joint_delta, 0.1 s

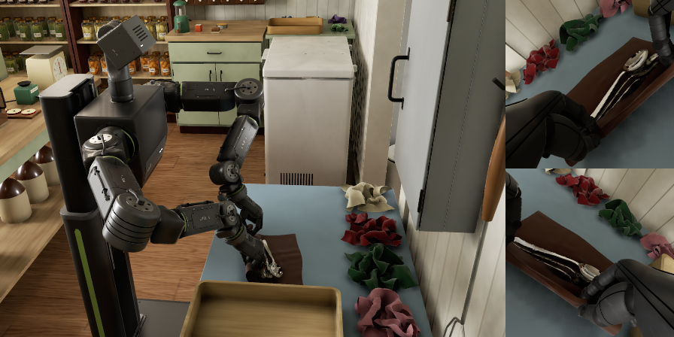R joints 93 63 -122 126 47 -47 77, 424 -194 809, -19 14 -97, 98 13 -17, 0, tips 13 35 104, 20 45 105, 6 44 105, -9 36 47, -19 35 42. L joints 94 8 -120 113 52 -69 125, 404 -51 807, -16 -12 -98, -98 -7 17, 0, tips 13 -38 102, 19 -48 105, 5 -46 104, -9 -36 47, -18 -35 43. Torso joints 672. Base. Camera 596 -1253 1675, -13 87 -47, 99 13 -3

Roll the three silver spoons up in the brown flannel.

R443537511544332503583500t500510496i498494497m500496498r500500500l500500500 L491469469531413447578500t502486494i498510496m499507496r500500500l500500500 B500500500
